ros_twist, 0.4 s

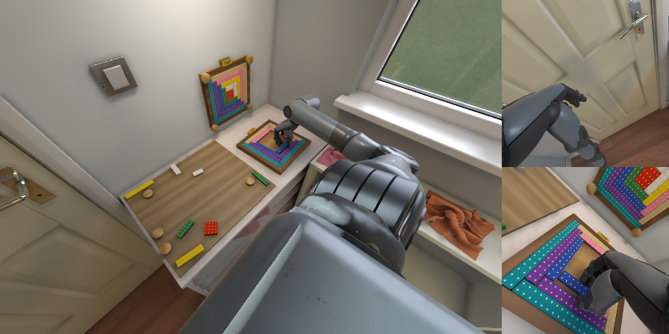R 382 -641 37, -24 -1 -97, 97 -1 -24, 26, tips 17 26 124, 25 68 125, 6 68 125, -13 40 67. L 495 471 236, 0 0 -100, -100 0 0, 96, tips 17 13 122, 29 -106 123, 6 -107 125, -18 -107 121. Base. Head -50 51. Camera 99 -59 639, 40 -49 -78, -77 -64 0

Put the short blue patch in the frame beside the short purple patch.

right_twist: {linear: {x: -0.028, y: 0.001, z: 0.001}, angular: {x: 0.00, y: 0.00, z: 0.00}}
right_gripper: {position: 0.026}
right_thumb: {thumb_x: 0.000, thumb_y: 0.000, thumb_z: 0.000}
right_index: {index_x: 0.000, index_y: 0.000, index_z: 0.000}
right_middle: {middle_x: 0.000, middle_y: 0.000, middle_z: 0.000}
right_ring: {ring_x: 0.000, ring_y: 0.000, ring_z: 0.000}
left_twist: {linear: {x: 0.000, y: 0.000, z: 0.000}, angular: {x: 0.00, y: 0.00, z: 0.00}}
left_gripper: {position: 0.096}
left_thumb: {thumb_x: 0.000, thumb_y: 0.000, thumb_z: 0.000}
left_index: {index_x: 0.000, index_y: 0.000, index_z: 0.000}
left_middle: {middle_x: 0.000, middle_y: 0.000, middle_z: 0.000}
left_ring: {ring_x: 0.000, ring_y: 0.000, ring_z: 0.000}
cmd_vel: {linear: {x: 0.000, y: 0.000}, angular: {z: 0.000}}
head: {pan: 0.00, tilt: 0.00}
